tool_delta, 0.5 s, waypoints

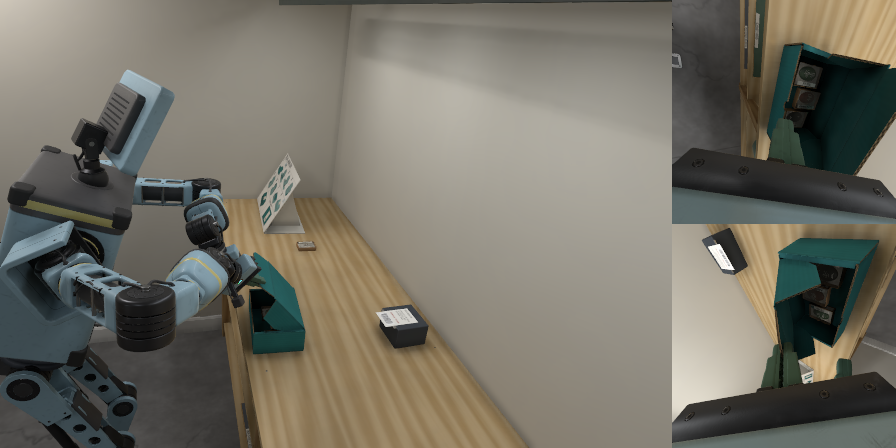R -145 681 1075, 50 56 66, -65 75 -15, 2. L -224 743 1136, 43 90 9, 88 -44 20, 0. Base. Camera 1754, 4 41 91, 99 -10 0

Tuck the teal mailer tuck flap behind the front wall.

R504530505547501470498 L510506467519502500530 B500500500
